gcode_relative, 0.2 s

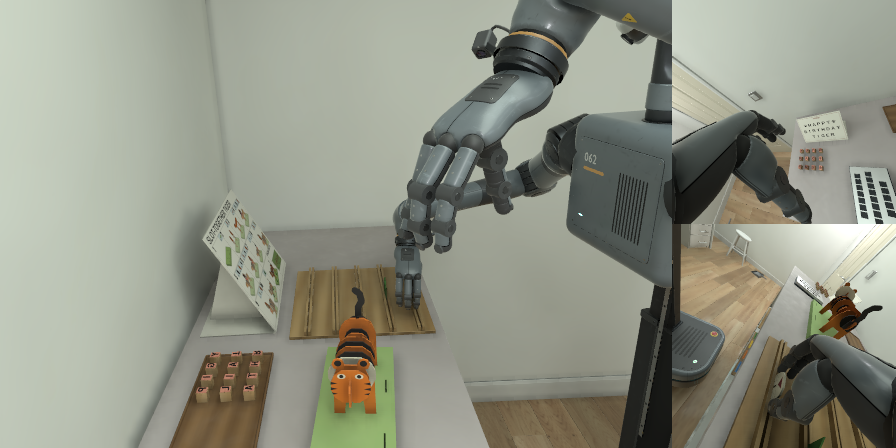R 363 -399 40, 0 1 -100, 31 95 1, 40, tips 17 19 124, 26 74 124, 6 78 126, -15 72 122. L 539 333 532, 0 0 -100, -91 -42 0, 96, tips 17 13 122, 29 -106 123, 6 -107 125, -18 -107 121. Base. Camera 728 788 701, -13 -93 -34, -99 16 -4

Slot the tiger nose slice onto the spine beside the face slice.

T1 G91 G1 X0.1 Y0.0 Z11.4 A0.0 B0.0 C0.0 S42.9
T1 M100 (middle) 0.0 13.6 1.1
T1 M100 (ring) -1.2 13.4 1.1
